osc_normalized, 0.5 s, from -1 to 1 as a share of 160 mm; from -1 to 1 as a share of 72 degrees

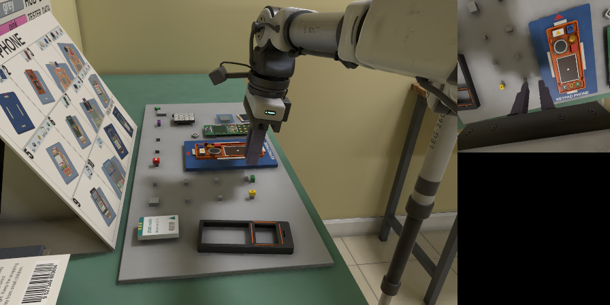R 570 -72 53, 14 -1 -99, -4 -100 0, 20. Camera 702 520 381, -13 -87 -47, -99 14 3

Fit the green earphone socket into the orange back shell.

[-0.045, 0.105, -0.065, 0.001, -0.019, -0.005, 0.63]
